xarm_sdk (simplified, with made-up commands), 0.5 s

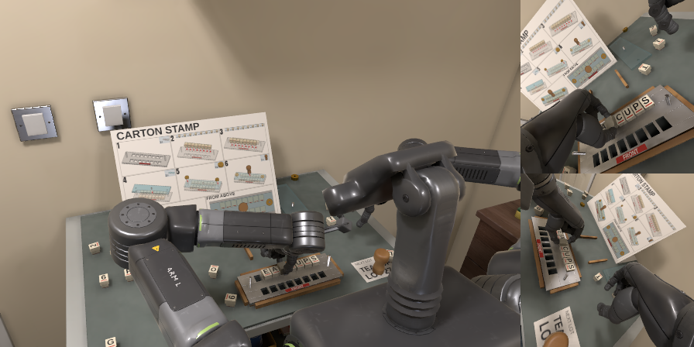R 443 -201 110, 0 0 -100, 76 65 0, 15, tips 15 26 124, 15 69 125, 6 44 74, -10 40 66, -21 39 60. L 420 -7 43, 4 -1 -100, -100 0 -4, 9, tips 15 -30 124, 15 -63 125, 6 -45 63, -10 -43 56, -22 -42 51. Base. Camera -206 332 723, 78 -34 -52, -38 -92 4
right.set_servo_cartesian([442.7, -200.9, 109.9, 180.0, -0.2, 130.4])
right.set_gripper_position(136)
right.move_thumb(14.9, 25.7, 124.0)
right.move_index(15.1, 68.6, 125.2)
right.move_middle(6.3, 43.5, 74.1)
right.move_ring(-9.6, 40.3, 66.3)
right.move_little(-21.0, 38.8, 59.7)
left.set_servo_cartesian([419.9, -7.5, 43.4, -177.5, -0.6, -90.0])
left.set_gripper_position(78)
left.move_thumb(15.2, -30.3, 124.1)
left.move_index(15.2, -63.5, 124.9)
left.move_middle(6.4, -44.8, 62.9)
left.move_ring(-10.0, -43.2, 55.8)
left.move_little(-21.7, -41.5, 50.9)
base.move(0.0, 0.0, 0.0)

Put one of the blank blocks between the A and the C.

right.set_servo_cartesian([443.1, -200.8, 109.7, 180.0, -0.2, 130.4])
right.move_thumb(15.1, 25.9, 124.1)
right.move_index(15.0, 68.2, 125.2)
right.move_middle(6.7, 43.4, 74.1)
right.move_ring(-9.7, 40.4, 66.3)
right.move_little(-20.8, 38.7, 59.7)
left.set_servo_cartesian([419.7, -7.5, 36.4, -177.5, -0.6, -90.0])
left.set_gripper_position(0)
left.move_thumb(16.1, -40.2, 120.9)
left.move_index(16.3, -53.9, 122.1)
left.move_middle(6.4, -44.8, 62.8)
left.move_ring(-10.1, -43.5, 55.5)
left.move_little(-21.3, -41.5, 50.9)
base.move(0.1, 0.0, 0.0)
